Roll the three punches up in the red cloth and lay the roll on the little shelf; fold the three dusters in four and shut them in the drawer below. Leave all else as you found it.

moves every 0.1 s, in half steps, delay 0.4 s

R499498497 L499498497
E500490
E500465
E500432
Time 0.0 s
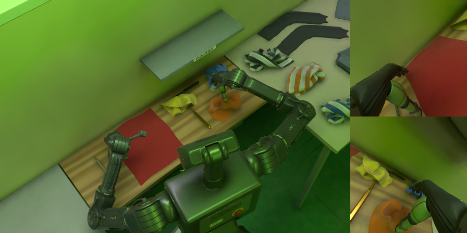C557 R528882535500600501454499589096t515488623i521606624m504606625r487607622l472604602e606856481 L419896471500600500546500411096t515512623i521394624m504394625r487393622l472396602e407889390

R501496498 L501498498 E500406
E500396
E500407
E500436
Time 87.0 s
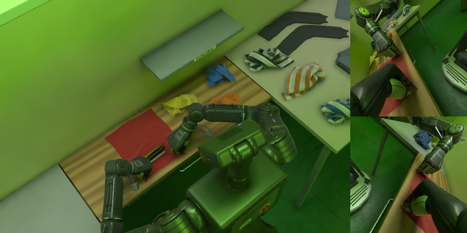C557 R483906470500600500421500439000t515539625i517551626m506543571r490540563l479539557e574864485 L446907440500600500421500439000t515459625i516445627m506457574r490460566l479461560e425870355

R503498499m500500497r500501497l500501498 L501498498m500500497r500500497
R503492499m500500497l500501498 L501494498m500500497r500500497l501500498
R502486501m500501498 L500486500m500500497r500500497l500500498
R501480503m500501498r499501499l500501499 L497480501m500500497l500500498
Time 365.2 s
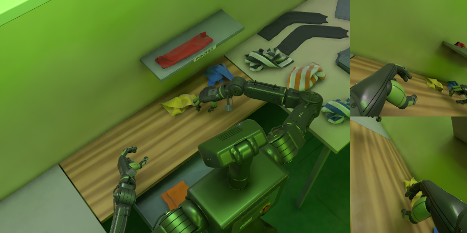C557 R511892518483599503404483520034t515523624i524571625m506571625r490540566l479539560e612844484 L443873450555541573579503439045t515483624i524423625m506423625r490460566l479461559e428865324

hold
hold
R501498498501504503500 L504500505501504507500t500495500i500504500m500505500
R500498500503506506500 L509504512503510515500
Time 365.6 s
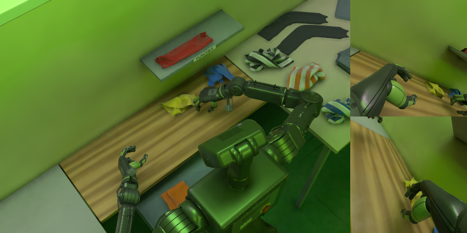C557 R511892518483599504404483520034t515523624i524571625m506571625r490540566l479539560e612844484 L442873451552537577583500444045t515483624i524423625m506423625r490460566l479461559e431869326

R500500500504508509500 L513506521503516523500i500504500m500504500
R497500501503508511500 L515508527503518527500t500497500i500501500
R497500501505508512500 L516508532503518527500t501491499i499504500m500504499r500500498l500500499
R496500503505510512500 L517510535503520527500t500498500i500501500m500502500r500500499l501500500
R496502503505510512500 L516512537503520527500t500493499i500504500m500504499r500500498l500500499
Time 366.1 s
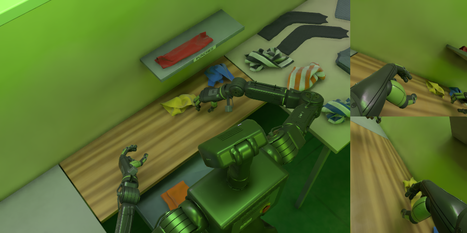C557 R511892518480598505405480523034t515523624i524571625m506571625r490540566l479539560e613844483 L444874453553540574579506440037t515479624i524427625m506427625r490460566l479461559e429868328

R496502503505510512500 L516512541505520528500t499504501i500499501m500498501r500500501l500500501
R496502503505510512500 L517512544505520528500
R494502503505510512500 L517512544503518527500i500498500
R493502505505508512500 L516512546503518527500
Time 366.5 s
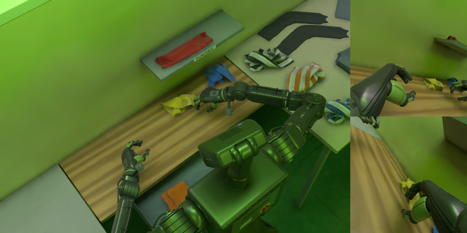C557 R510893519473596510409471529034t515523624i524571625m506571625r490540566l479539560e615845481 L447876460554550568567523429029t516474624i523429625m506430625r490460565l479461559e424866337

R493502505505508512500e500516491 L516512548503520527500
R493502505505510512500e500522488 L515514550502520529500
R494504503505510512500 L517514551503518527500
R492504502505510512500 L517514551505518528500
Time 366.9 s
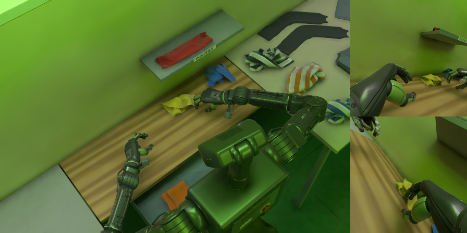C557 R508893520465593515414462534034t515523624i524571625m506571625r490540566l479539560e616848479 L450880470553559561550537422033t515477625i523429626m506429626r490460566l479461560e420863349

R493504505505510512500 L516516553505518528500
R490504506508508511500 L518516554505516528500
R490504506508508511500 L517516555508512527500
R489504508508510511500 L518518558514504528500
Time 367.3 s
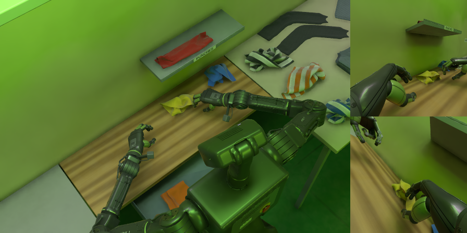C557 R507894522458589521420454538034t515523624i524571625m506571625r490540566l479539560e616854475 L454884481548568555530547417033t515477625i523428625m506429626r490460566l479461560e416857364

R489506508508510511500 L518522561518498529500
R486508508508510511500 L518524565518496529500
R484508507508508511500 L514524572519496527500
R483508509508508511500 L513524574519494527500
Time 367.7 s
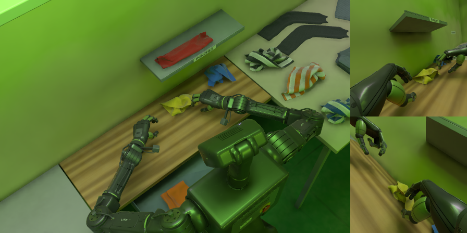C557 R504895524452584527427445541034t515523624i524571625m506571625r490540566l479539560e613863469 L457888494539574554510555417033t515477625i523428625m506428626r490460566l479461560e419856378

R483508509508510511500 L516526573519494527500
R483508509506508510500 L515522568515496522500
R485506506507506508500 L512518560510498515500
R488504505506506506500 L510510547
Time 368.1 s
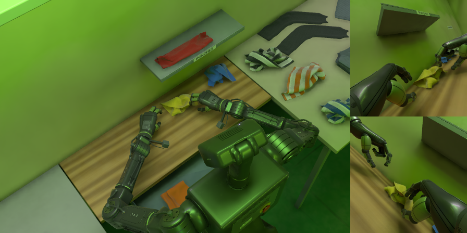C557 R501897526448578535435437542034t515523624i524571625m506571625r490540566l479539560e608873463 L460894509523573565498567426033t515477625i523428625m506428626r490460566l479461560e433867389

R492504502504506505500 L509508533503498502500
R496500500 L503502515
hold
L499496497
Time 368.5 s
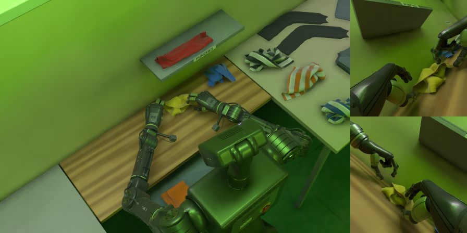C557 R498899529444572541442431543034t515523624i524571625m506571625r490540566l479539560e602880457 L463899524511569572490573432033t515477625i523428625m506428626r490460566l479461560e446869401

hold
hold
hold
L498496499
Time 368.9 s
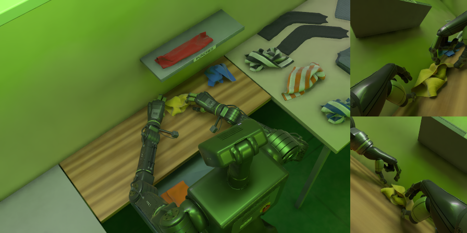C557 R497900530444571543444430543034t515523624i524571625m506571625r490540566l479539560e600882456 L463900528511568572490573433033t515477625i523428625m506428626r490460566l479461560e449869404

hold
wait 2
L501500503
L502502508
L504504514
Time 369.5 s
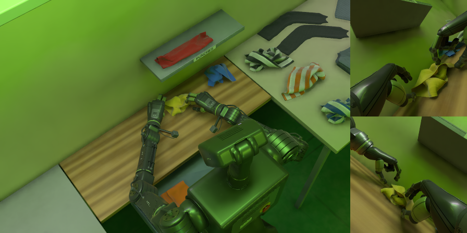C557 R497900530444571543444430543034t515523624i524571625m506571625r490540566l479539560e600882456 L463900528511568572490573433033t515477625i523428625m506428626r490460566l479461560e449868404

L505504519
L506504522
L507502520
L505500516
L504498514
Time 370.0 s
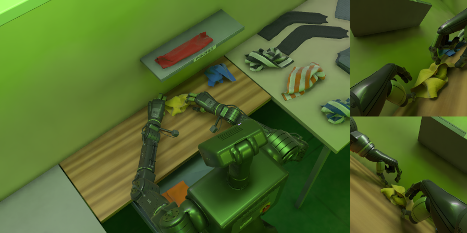C557 R497900530444571543444430543034t515523624i524571625m506571625r490540566l479539560e600882456 L464901530511568572490573433033t515477625i523428625m506428626r490460566l479461560e453866408

L503496511
L503496506
hold
L500496500
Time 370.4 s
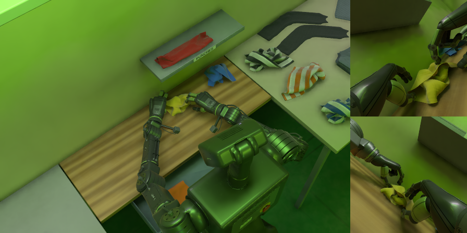C557 R497900530444571543444430543034t515523624i524571625m506571625r490540566l479539560e600882456 L465902535511568572490573433033t515477625i523428625m506428626r490460566l479461560e458862414

hold
hold
L500500496t500495500i500503500m500504500
L500502496t500493500i500505500m500506500e502490505
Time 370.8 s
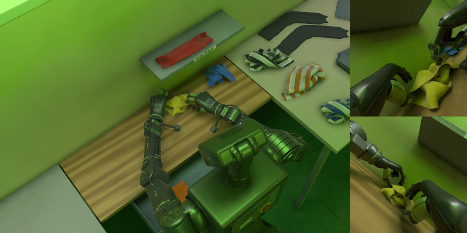C557 R497900530444571543444430543034t515523624i524571625m506571625r490540566l479539560e600882456 L465902537511568572490573433033t515477625i523428625m506428626r490460566l479461560e460861416

Li500505500m500506500
Lt500495500i500505500m500506500
Lt500495500i500505500m500506500
Lt500495500i500505500m500506500
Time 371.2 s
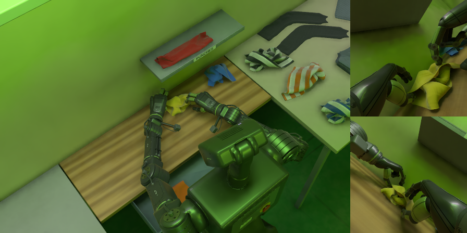C557 R497900530444571543444430543034t515523624i524571625m506571625r490540566l479539560e600882456 L466902537511568572490573433029t515475625i524430625m506431626r490460566l479461560e460860417

Lt500495500i500505500m500506500
Lt500495500i500505500m500506500
Lt500495500i500505500m500506500
Lt500494500i500505500m500506500
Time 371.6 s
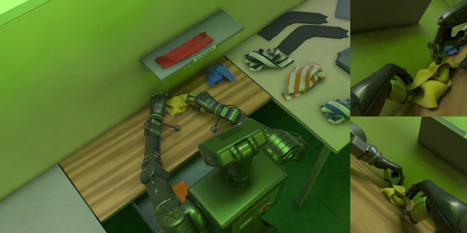C557 R497900530444571543444430543034t515523624i524571625m506571625r490540566l479539560e600882456 L465902537511568572490573433015t515468625i524437625m506439626r490460566l479461560e460859417

Lt500494500i500506500m500506500
Lt500493500i500506500m500506500
Lt500493499i500506500m500506499
Lt500495499i500507499
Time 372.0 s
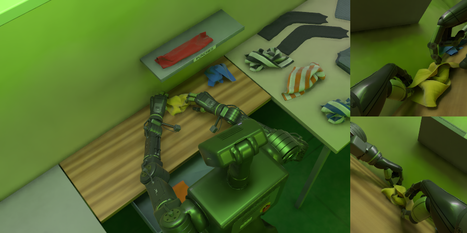C557 R497900530444571543444430543034t515523624i524571625m506571625r490540566l479539560e600882456 L465902537511568572490573433002t515462625i524443626m506446626r490460566l479461560e460859417

Lt501488496i499506498m499508496
Lt501482494i498507497m498510494r500500497l500500497
Lt502477492i497509496m498512493l501500497
Li497508497r500500497
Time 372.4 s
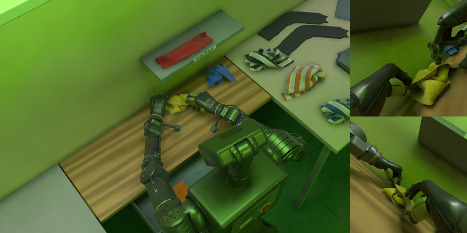C557 R497900530444571543444430543034t515523624i524571625m506571625r490540566l479539560e600882456 L465902537511568572490573433000t515461626i524448626m507448628r490460566l479461560e460859417

L500496496r500500497l501499498
Ll501500498
Li497508497r500500497l500500498
L500496496r500500497l500500498
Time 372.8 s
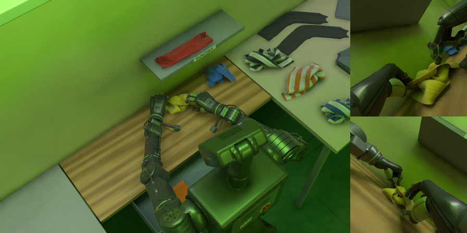C557 R497900530444571543444430543034t515523624i524571625m506571625r490540566l479539560e600882456 L465902537511568572490573433000t515460626i525451625m507448627r490460563l479461557e460859417

Ll500500498
Lr500499497l500499498
Ll500499498
hold
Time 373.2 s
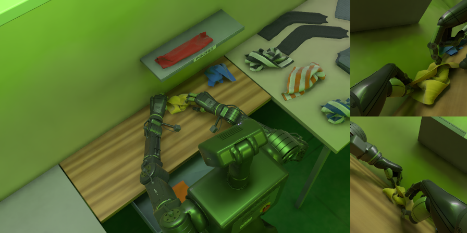C557 R497900530444571543444430543034t515523624i524571625m506571625r490540566l479539560e600882456 L465902537511568572490573433000t515460626i524451625m507448627r490460560l479460554e460860417

R497496498 Lr499499499l500499499
R490490497
R484486496 Lr500499499
R480486498 Lr500498499
R477488503
R474492510
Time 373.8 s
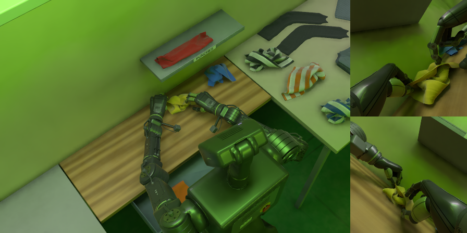C557 R497900530444571543444430543034t515523624i524571625m506571625r490540566l479539560e600882456 L465902537511568572490573433000t515460626i524451625m507448627r490459557l478459551e460860417

R475496516
R481496517
R488492516
R502488517
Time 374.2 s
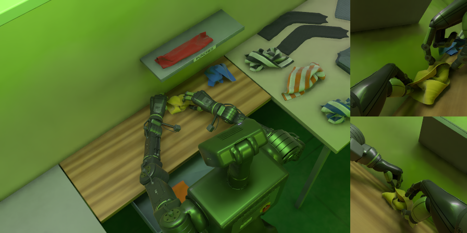C557 R492897530444571543444430543034t515523624i524571625m506571625r490540566l479539560e595883458 L465902537511568572490573433000t515460626i524451625m507448627r490457556l478458551e460860417

R513484521
R519486520
R517490519
R516494516
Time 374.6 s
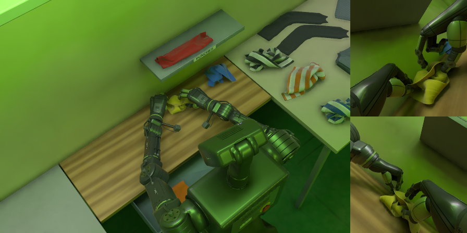C557 R489896535444571543444430543034t515523624i524571625m506571625r490540566l479539560e593881462 L465902537511568572490573433000t515460626i524451625m507448627r490457556l478458551e460860417

R515494513
R511496509
R509496505
hold
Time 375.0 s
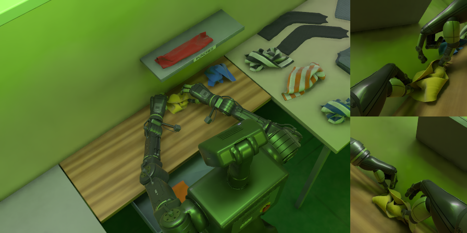C557 R492895539444571543444430543034t515523624i524571625m506571625r490540566l479539560e596877466 L466902537511568572490573433000t515460626i524451625m507448627r490457556l478458551e460860417

hold
hold
hold
R496502503
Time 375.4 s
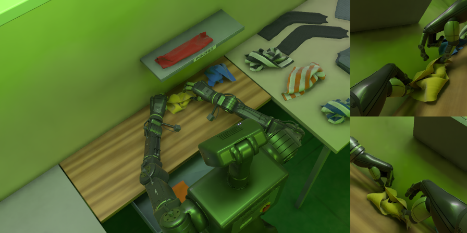C557 R495894542444571543444430543034t515523624i524571625m506571625r490540566l479539560e598876467 L465902537511568572490573433000t515460626i524451625m507448627r490457556l478458551e460860417

R492506507
R491506511
R496504516
R504502518
R513500519
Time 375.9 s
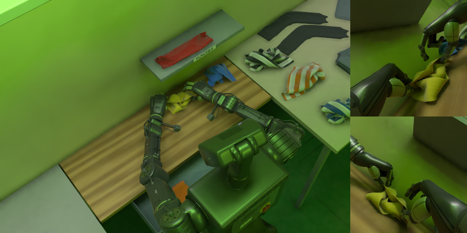C557 R494895543444571543444430543034t515523624i524571625m506571625r490540566l479539560e597876468 L465902537511568572490573433000t515460626i524451625m507448627r490457556l478458551e460860417

R516498516
R515496511
R512496507
R509496505
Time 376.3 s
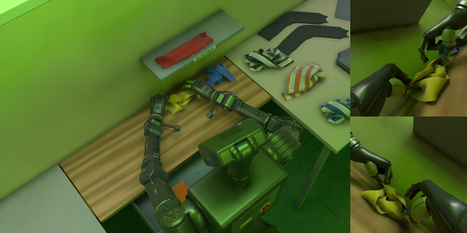C557 R495896547444571543444430543034t515523624i524571625m506571625r490540566l479539560e596873471 L465902537511568572490573433000t515460626i524451625m507448627r490457556l478458551e460860417

hold
R501496498
hold
hold
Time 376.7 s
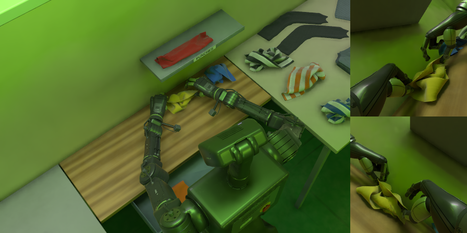C557 R497896549444571543444430543034t515523624i524571625m506571625r490540566l479539560e598871473 L465902537511568572490573433000t515460626i524451625m507448627r490457556l478458551e460860417

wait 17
R501498498t500506500i500496500m500495500
R501500498
R501500498i500496500m500495500
R500502500t500504500i500496500m500495500
Rt500504500i500496500m500495500
R501502498t500504500i500496500m500495500
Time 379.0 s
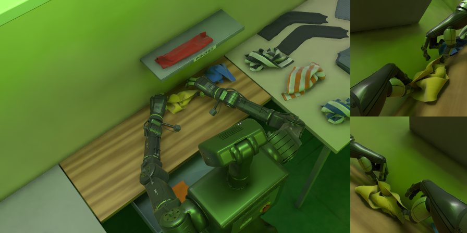C557 R498896550444571543444430543028t515526624i524569625m506569625r490540566l479539560e598870473 L465902537511568572490573433000t515460626i524451625m507448627r490457556l478458551e460860417

Rt500504500i500496500m500495500
Rt500504500i500496500m500495500
Rt500504500i500496500m500495500
Rt500504500i500496500m500495500
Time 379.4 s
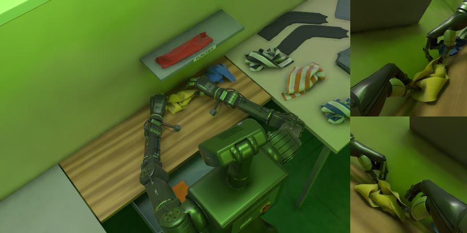C557 R498897550444571543444429543017t515531624i524564625m506562625r490540566l479539560e598870473 L465902537511568572490573433000t515460626i524451625m507448627r490457556l478458551e460860417

Rt500504500i500496500m500494500
Rt500505500i500496500m500494500
R499496497t500505500i500495500m500494500
Rt500505500i500495500m500494499
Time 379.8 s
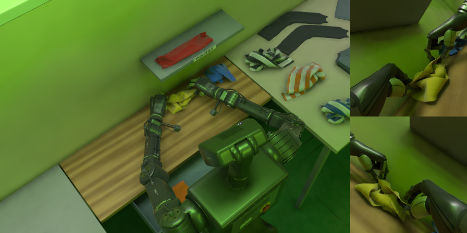C557 R498897550444571543444430543007t515536624i524559625m506556626r490540566l479539560e598870473 L465902537511568572490573433000t515460626i524451625m507448627r490457556l478458551e460860417

Rt500508500i500494500
Rt499504499i500494499m500496498
Rt499506498m499494498
Rt500514496i498493498m499492496r500500499l500500499
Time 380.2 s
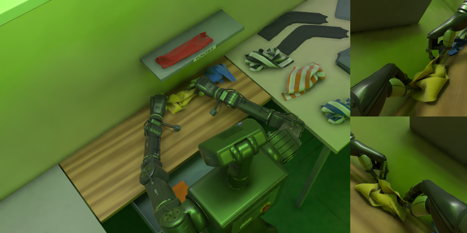C557 R498897550444571543444430543000t515538625i524555626m506552627r490540566l479539560e598870473 L465902537511568572490573433000t515460626i524451625m507448627r490457556l478458551e460860417

Rt501520494i497492497m499490495r500500497l501500497
Rt501524493i497491497m499489494
Rr500500497l501501497
Rt501523492r500500497l501500497
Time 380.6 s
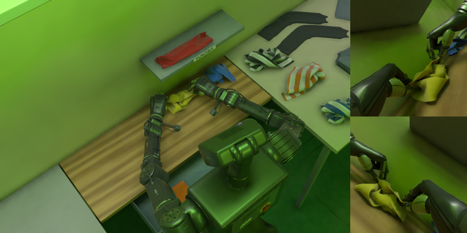C557 R498897550444571543444430543000t515537626i525550626m507551627r490540566l479539560e598870473 L465902537511568572490573433000t515460626i524451625m507448627r490457556l478458551e460860417

Rt500523492r500500497l500500498
Rm496487493r500500497l500500498
Rr500500497l500500498
Rl500501498
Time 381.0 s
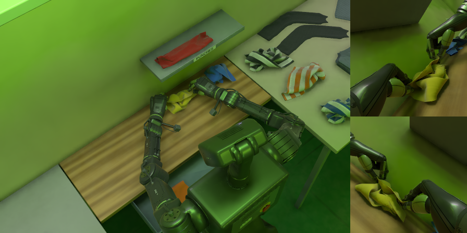C557 R498897550444571543444430543000t517539627i525550626m509552628r490540563l479540556e598870473 L465902537511568572490573433000t515460626i524451625m507448627r490457556l478458551e460860417

Rr500501498l500501498
hold
Rr499501499l500501499
Rr499501499l500501499
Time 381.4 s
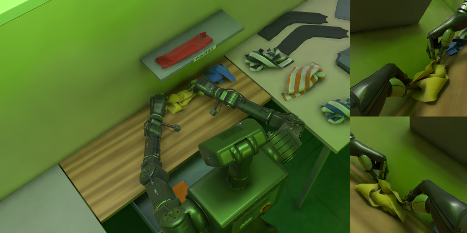C557 R498897550444571543444430543000t516539627i525550626m509552628r491540559l479540554e598870473 L465902537511568572490573433000t515460626i524451625m507448627r490457556l478458551e460860417

hold
Rr500501499
Rr500501499
hold
Rr500502499
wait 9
R498484487499500497500 L498486483497498501500
R496472475497500496500 L495476468496494500500
R493460464496500495500 L489466450493492501500
R492454457495500493500 L489458441493490501500
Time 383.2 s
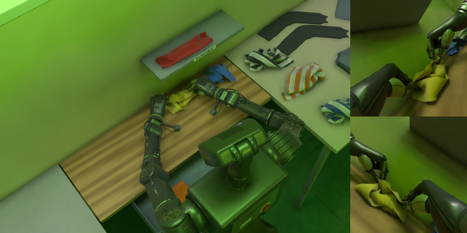C557 R498897550444571543444430543000t516539627i525550626m509552628r490543556l478542551e598870473 L465902537511568572490573433000t515460626i524451625m507448627r490457556l478458551e460860417

R493452455495500493500 L490454440491490500500
R493454455492498493500 L489454441491490500500
R492456454492498493500 L489454441491490500500
R492454452492500493500 L491456442489490496500
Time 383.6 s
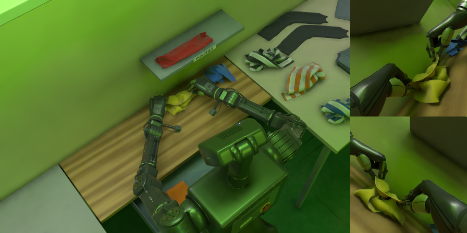C557 R497892545446574541442432545000t516539626i525550626m509552628r490543556l478542551e600871471 L464897530507571570493570429000t515460626i524451625m507448627r490457556l478458551e450869403

R492458449490500494500 L491456442489490496500
R492458449491500495500 L492454441489490496500
R492458449491500495500 L492456441489490496500
R490458448492500493500e494488515 L491456442489490496500
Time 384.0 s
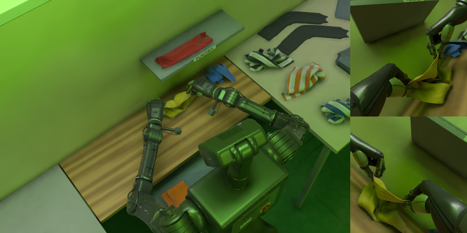C557 R496883535450578537438438548000t516539627i525550626m509552628r490543556l478542551e602870471 L461888517502576565499565424000t515460626i524451625m507448627r490457556l478458551e445875392

R490458448491498492500e489488519 L491458442489490496500e490502481
R490460448491498492500e484494516 L491456442487490495500
R486462448491500495500e477498517 L489458441487490495500
R485462450491500495500e471496518 L488458440489490496500
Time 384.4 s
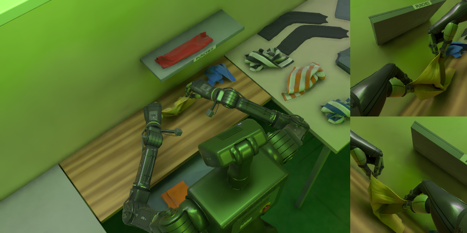C557 R494874524453583532436444552000t516539627i525550626m509552628r490543556l478542551e601869472 L459879505499581558507558419000t515460626i524451625m507448627r490457556l478458551e441876386

R483462449491500492500e463496521 L487460442487490495500
R483462449489500491500e453496522 L486458444488492493500
R481462448489500491500 L482458442488492493500
R481460448489498491500 L481460441486492492500
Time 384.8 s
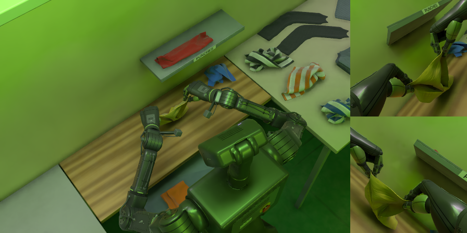C557 R492867513457587526433450555000t516539627i525550626m509552628r490543556l478542551e597868476 L457871492498586551516551415000t515460626i524451625m507448627r490457556l478458551e438876382

R478462449491500492500 L481458441486492492500
R478464449491500492500 L481458441486494492500
R478464449489500491500 L478460442486494492500
R477464448489500491500 L476462441488494493500
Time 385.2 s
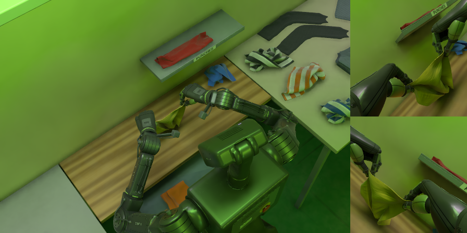C557 R488859502462591519431459559000t516539627i525550626m509552628r490543556l478542551e586867481 L454863479499590543524542412000t515460626i524451625m507448627r490457556l478458551e433872380

R475468447489500491500 L476466441486492492500
R475472447491500492500 L475468442485492494500
R476476450491500492500 L473472441486494492500
R474480449489500491500e434468511 L472474440486494492500e465468473
